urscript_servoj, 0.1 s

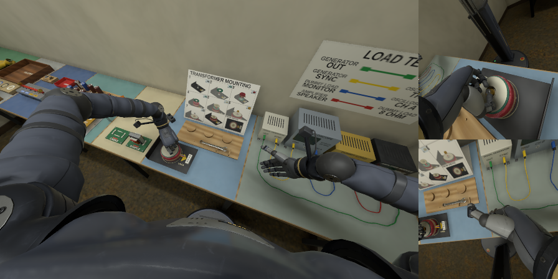R joints 53 75 -82 139 58 -52 125, 342 -149 228, -14 80 -58, 60 -40 -70, 30, tips 86 61 87, 21 106 124, 4 107 125, -13 107 121, -29 103 103. L joints 77 40 -125 68 -46 69 47, 441 282 65, -2 1 -100, 77 63 -1, 8, tips 18 -30 106, 19 -63 108, 7 -44 67, -10 -40 59, -22 -40 53. Torso joints 855. Base. Head 10 57. Camera 118 12 733, 53 9 -84, 17 -99 0
servoj([0.9248, 1.3089, -1.4294, 2.4211, 1.0197, -0.8990, 2.1828]) # right
rq_move(175) # right
set_thumb([0.086, 0.061, 0.087]) # right
set_index([0.021, 0.106, 0.124]) # right
set_middle([0.004, 0.107, 0.125]) # right
set_ring([-0.013, 0.107, 0.121]) # right
set_little([-0.029, 0.103, 0.103]) # right
servoj([1.3518, 0.6986, -2.1741, 1.1837, -0.7960, 1.2091, 0.8249]) # left
rq_move(233) # left
set_thumb([0.018, -0.030, 0.106]) # left
set_index([0.019, -0.063, 0.108]) # left
set_middle([0.007, -0.044, 0.067]) # left
set_ring([-0.010, -0.040, 0.059]) # left
set_little([-0.022, -0.040, 0.053]) # left
set_torso([0.855])
set_base([0.000, 0.000, 0.0000])
set_head([0.1686, 1.0036])

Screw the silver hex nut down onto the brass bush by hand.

servoj([0.9246, 1.3087, -1.4294, 2.4217, 1.0185, -0.8993, 2.1839]) # right
set_little([-0.028, 0.104, 0.102]) # right
servoj([1.3452, 0.7164, -2.1671, 1.1896, -0.7760, 1.1771, 0.8709]) # left
set_thumb([0.017, -0.030, 0.106]) # left
set_index([0.018, -0.063, 0.108]) # left
set_middle([0.007, -0.044, 0.073]) # left
set_ring([-0.010, -0.040, 0.062]) # left
set_little([-0.021, -0.040, 0.058]) # left
set_base([0.000, 0.000, -0.0002])
set_head([0.1682, 1.0023])
